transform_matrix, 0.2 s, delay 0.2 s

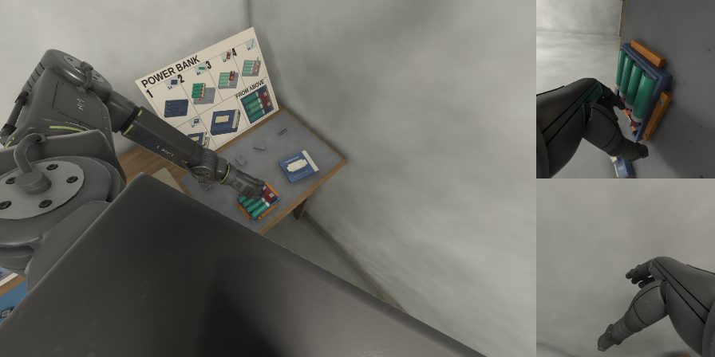R 493 -46 637, 57 77 -27, 78 -62 -13, 81, tips 13 -10 103, 18 89 104, 3 90 105, -11 90 102, -24 88 86. L 353 201 23, 63 -20 -75, 37 93 6, 40, tips 13 -3 105, 10 -74 105, 5 -37 62, -8 -34 55, -18 -33 50. Base. Head 28 63. Camera 106 30 666, 40 21 -89, 47 -88 0
right matrix: 0.264 0.776 0.573 0.493 0.136 -0.618 0.774 -0.046 0.955 -0.126 -0.269 0.637; gripper: 0.081; thumb: 0.013 -0.010 0.103; index: 0.018 0.089 0.104; middle: 0.003 0.090 0.105; ring: -0.011 0.090 0.102; little: -0.024 0.088 0.086
left matrix: -0.686 0.365 0.629 0.353 0.313 0.929 -0.198 0.201 -0.657 0.061 -0.752 0.023; gripper: 0.040; thumb: 0.013 -0.003 0.105; index: 0.010 -0.074 0.105; middle: 0.005 -0.037 0.062; ring: -0.008 -0.034 0.055; little: -0.018 -0.033 0.050
base: 0.000 0.000 0.000
head: 0.487 1.098

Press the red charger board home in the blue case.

right matrix: 0.264 0.776 0.573 0.495 0.137 -0.618 0.774 -0.046 0.955 -0.126 -0.269 0.637
left matrix: -0.687 0.364 0.629 0.355 0.327 0.928 -0.181 0.204 -0.649 0.081 -0.756 0.032; gripper: 0.041; thumb: 0.012 -0.003 0.105; index: 0.017 -0.077 0.106; little: -0.018 -0.033 0.049
base: 0.000 0.000 -0.001
